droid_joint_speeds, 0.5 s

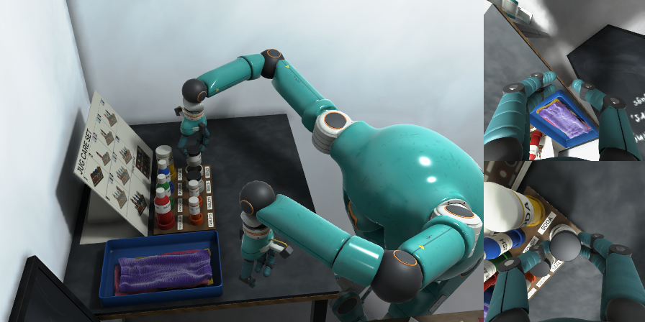R joints 119 117 -81 107 -82 91 -2, 432 -514 100, 5 -14 -99, -94 -33 0, 39, tips 0 -28 145, 12 28 147, -12 29 147. L joints 139 55 -80 91 -69 96 96, 523 77 164, 1 0 -100, 88 48 0, 24, tips 0 21 145, 12 -20 146, -12 -21 146. Torso joints 306. Base. Camera 900 772 1110, -35 -71 -61, -89 46 -3

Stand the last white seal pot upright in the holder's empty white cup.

[-0.03, -0.04, -0.01, 0.01, -0.01, -0.04, 0.04, 0.80, 0.000, 0.000, 0.000, 0.000, 0.000, 0.000, 0.000, 0.000, 0.000, 0.00, 0.00, 0.00, 0.00, 0.00, 0.00, 0.00, 0.80, 0.000, 0.000, 0.000, 0.000, 0.000, 0.000, 0.000, 0.000, 0.000, 0.000, 0.000, 0.000, 0.000]
